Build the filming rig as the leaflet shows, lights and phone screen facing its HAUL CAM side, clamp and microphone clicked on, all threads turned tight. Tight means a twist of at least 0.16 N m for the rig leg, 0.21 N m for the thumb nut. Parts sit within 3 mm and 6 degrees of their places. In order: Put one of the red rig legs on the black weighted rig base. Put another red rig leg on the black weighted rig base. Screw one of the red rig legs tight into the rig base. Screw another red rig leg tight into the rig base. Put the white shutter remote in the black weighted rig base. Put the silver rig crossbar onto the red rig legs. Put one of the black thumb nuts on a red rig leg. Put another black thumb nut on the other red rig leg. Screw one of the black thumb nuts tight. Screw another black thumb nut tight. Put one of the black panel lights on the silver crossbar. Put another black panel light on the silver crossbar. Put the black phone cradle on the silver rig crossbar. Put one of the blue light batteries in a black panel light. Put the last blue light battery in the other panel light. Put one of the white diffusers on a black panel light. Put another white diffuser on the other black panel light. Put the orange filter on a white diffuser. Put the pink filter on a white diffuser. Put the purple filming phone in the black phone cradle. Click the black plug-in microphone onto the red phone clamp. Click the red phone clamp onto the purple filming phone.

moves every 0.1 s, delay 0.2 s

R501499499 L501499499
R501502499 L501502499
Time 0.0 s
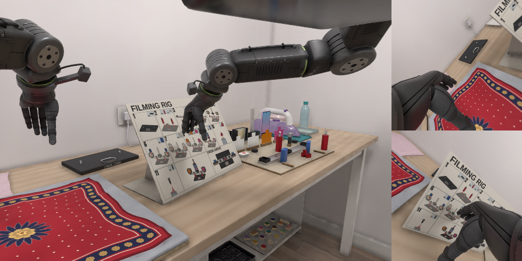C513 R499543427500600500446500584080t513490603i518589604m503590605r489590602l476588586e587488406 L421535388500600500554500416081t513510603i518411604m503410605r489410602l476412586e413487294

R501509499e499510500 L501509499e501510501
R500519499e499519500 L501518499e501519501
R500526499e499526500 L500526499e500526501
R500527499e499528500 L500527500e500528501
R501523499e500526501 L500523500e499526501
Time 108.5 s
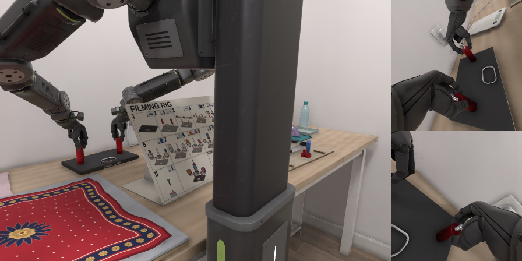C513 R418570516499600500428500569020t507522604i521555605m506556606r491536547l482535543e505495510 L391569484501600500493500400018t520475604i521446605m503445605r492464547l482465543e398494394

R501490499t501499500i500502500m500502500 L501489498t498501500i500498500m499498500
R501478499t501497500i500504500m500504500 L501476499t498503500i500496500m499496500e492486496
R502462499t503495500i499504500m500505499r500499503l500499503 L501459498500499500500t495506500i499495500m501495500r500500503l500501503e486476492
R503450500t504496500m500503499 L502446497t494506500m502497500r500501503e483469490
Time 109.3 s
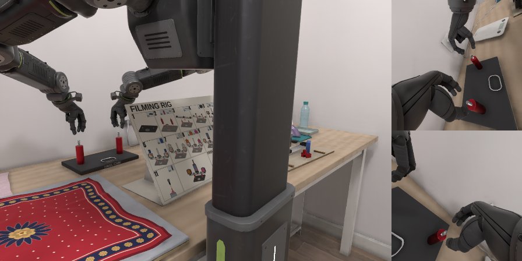C513 R421551517499600500429499570032t512517605i520561606m505562606r492535552l481533547e510486516 L391548482500600500497500400032t514483604i520439605m505438605r492466553l482466547e391481388

R538464514500500499500r500500502 L510436475500484500500
R533472512l500500501 L510437474500483499500
R522482508r500499501l500500501 L510438474500483499500r500500501l500500501
R512491504r500499501l500500501 L509439475499483499500
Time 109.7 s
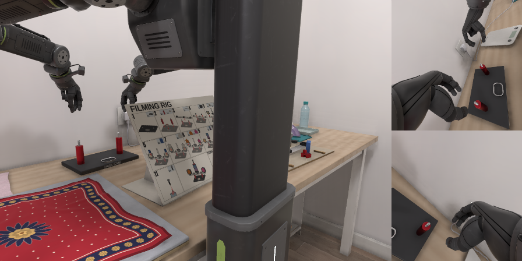C513 R432538521499600500429499570031t512517604i520561606m505561605r492535554l482533548e523478521 L394528475500600500514500401032t513483604i520439605m505438605r492466555l482467548e387472378

L508446477499485500500
Rl500500501 L507455481499487500500l501501501
R501499500 L505470487
hold
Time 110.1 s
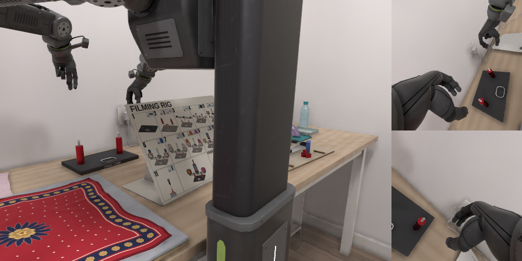C513 R435536523500600500429500570031t512517604i520561606m505561605r492534555l482533549e526477522 L397510467500600500531500405032t513483604i520439605m505438605r492466555l482467549e385464371

L502493497
L501498499500499500500
L501499499
hold
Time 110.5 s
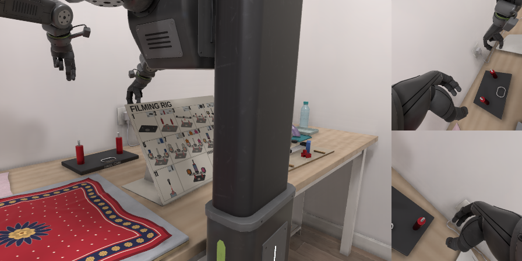C513 R435536523500600500429500570031t512517604i520561606m505561605r492534555l482533550e526477522 L397506466500600500535500406032t513483604i520439605m505438605r492466556l482467550e385462371

hold
B499499500
B496495499
B491488498
B486479497
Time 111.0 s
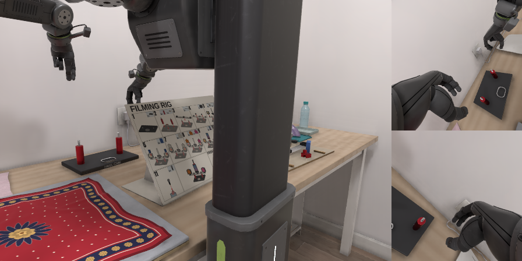C513 R435536523500600500429500570031t512517604i520561606m505561605r492534555l482533550e527477522 L398506466500600500535500406032t513483604i520439605m505438605r492466556l482467550e386463371

B480471496
B474464494
B469458493
B466452493
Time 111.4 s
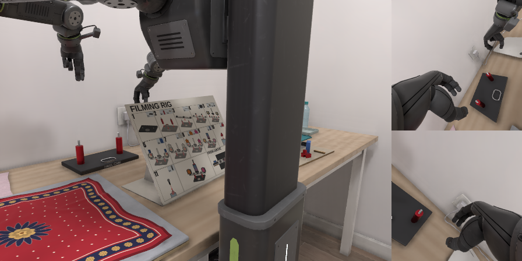C513 R448536526500600500429500571031t512517604i520561606m505561605r492534555l482533550e542477525 L409506469500600500534500406032t513483604i520439605m505438605r492466556l482467550e399462375

B463448492
B460445492
B459442491
B458441491
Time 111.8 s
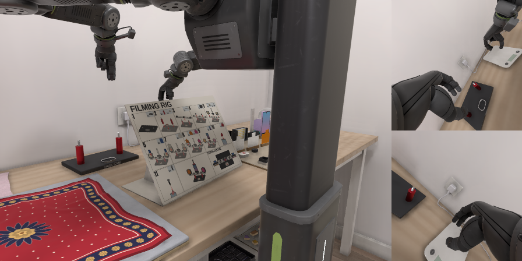C513 R475536532500600500431500572031t512517604i520561606m505561605r492534555l482533550e570477529 L436506477500600500532500405032t513483604i520439605m505438605r492466556l482467550e424463383

B458442491
B459443491
B461446492
B464450492
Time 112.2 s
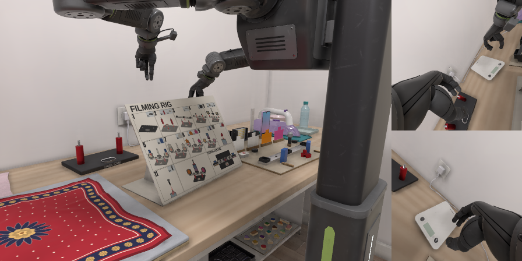C513 R509536540500600500433500574031t512517604i520561606m505561605r492534555l482533550e602477534 L468505485500600500530500405032t513483604i520439605m505438605r492466556l482467550e453463391

B467455493
B471460494
B476466495
B482474496
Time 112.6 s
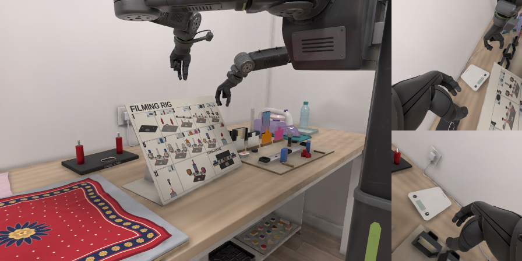C513 R539536545500600500434500576031t512517604i520561606m505561605r492534555l482533550e628477537 L497505492500600500527500404032t513483604i520439605m505438605r492466556l482467550e476463397

B487482497
B493490498
hold
hold
